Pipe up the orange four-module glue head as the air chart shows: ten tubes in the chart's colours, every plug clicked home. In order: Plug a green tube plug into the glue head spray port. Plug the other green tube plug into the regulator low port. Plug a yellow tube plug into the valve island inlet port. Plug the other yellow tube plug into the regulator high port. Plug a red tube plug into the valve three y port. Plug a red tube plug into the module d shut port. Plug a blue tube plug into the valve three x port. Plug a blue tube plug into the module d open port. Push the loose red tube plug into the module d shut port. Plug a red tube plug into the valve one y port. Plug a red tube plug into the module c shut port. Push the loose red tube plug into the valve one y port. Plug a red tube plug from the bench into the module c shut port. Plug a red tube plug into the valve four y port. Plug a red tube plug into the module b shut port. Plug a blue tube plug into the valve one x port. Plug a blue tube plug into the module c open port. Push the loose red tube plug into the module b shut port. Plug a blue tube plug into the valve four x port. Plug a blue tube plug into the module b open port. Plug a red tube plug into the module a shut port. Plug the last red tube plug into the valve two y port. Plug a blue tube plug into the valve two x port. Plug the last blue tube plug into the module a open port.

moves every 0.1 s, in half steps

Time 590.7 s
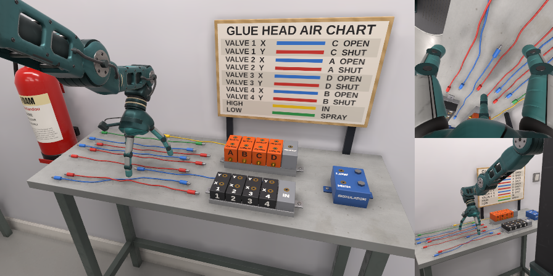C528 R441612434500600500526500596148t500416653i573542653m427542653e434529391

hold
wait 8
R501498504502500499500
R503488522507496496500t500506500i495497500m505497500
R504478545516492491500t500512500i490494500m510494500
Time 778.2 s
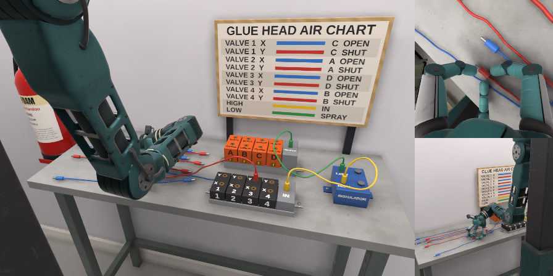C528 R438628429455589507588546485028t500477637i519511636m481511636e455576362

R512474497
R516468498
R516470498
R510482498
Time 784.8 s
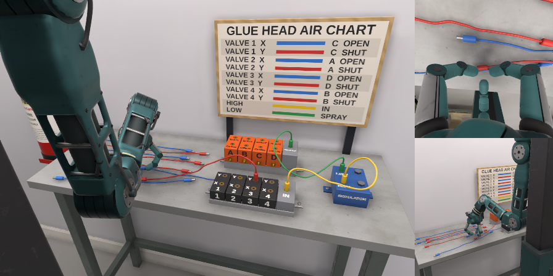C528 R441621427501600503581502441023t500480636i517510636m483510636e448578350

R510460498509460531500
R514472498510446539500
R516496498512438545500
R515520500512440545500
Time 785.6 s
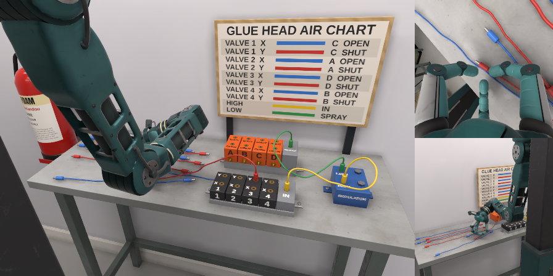C528 R443622427456590502590544495023t500480636i517510636m483510636e457575364

hold
R500500500
R500502500501502502500
R497516499501508513500t500503499i497498499m503499499
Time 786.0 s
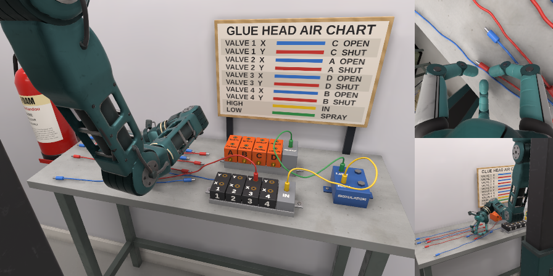C528 R443622427455589503589545494023t500480636i517510636m483510636e457575364

R493528499500516522500t500502500i499499500m501500500
R489530500501512517500t500503499i497498498m503498498
R487526501t500500501i501500501m500500501
R489520500
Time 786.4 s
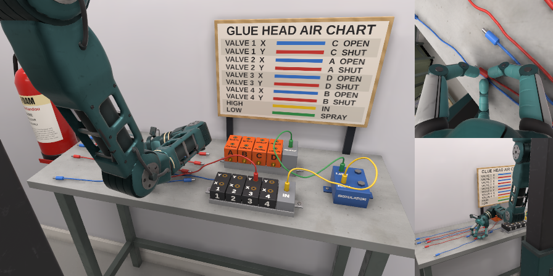C528 R440628427447584507584554489018t500482636i515509635m485509635e458575363

R492516501t500501501i499499502m501500502
R496512502t500505501i496498501m503498501
R497514499t500505500
R497514499t500505500i496498500m503498501
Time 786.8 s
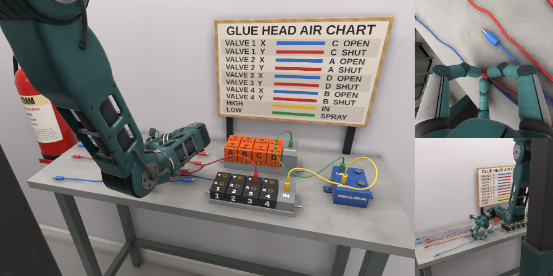C528 R440629427447585507584553489013t500486637i513507637m487508636e458575363

Rt500501499i498499499m501499500
Rt500504497i494497496m505497497
Rt500507495i491495493m509495494
Rt500507495i489494492m510494493
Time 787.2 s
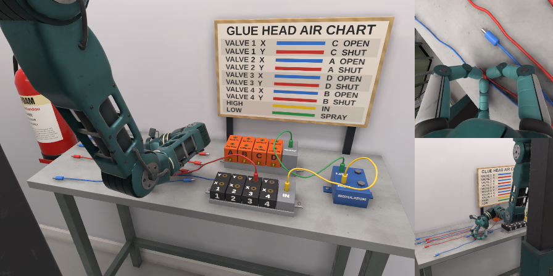C528 R440629427448585507584553489009t500490634i512507636m487507636e457575363

Ri490494493
Rt500503499
hold
hold
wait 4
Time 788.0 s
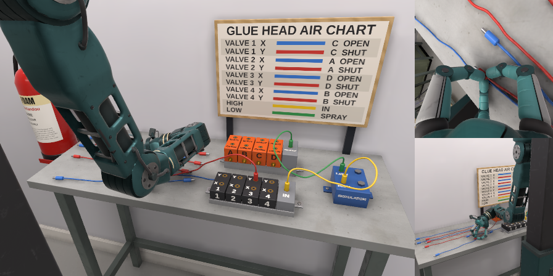C528 R440629427448585507584553489007t500493631i512507636m487507636e457575363

R496500500
R496488502
R498470501509500496500i490494493m510494493
R506452500520500485500
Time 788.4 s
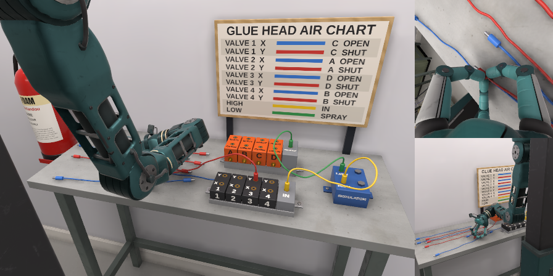C528 R440625427450586510586551491007t500493631i512507636m487507636e457576361

R521434498529500471500
R538422502532502458500
R560422509528508453500
R580432514521512452500
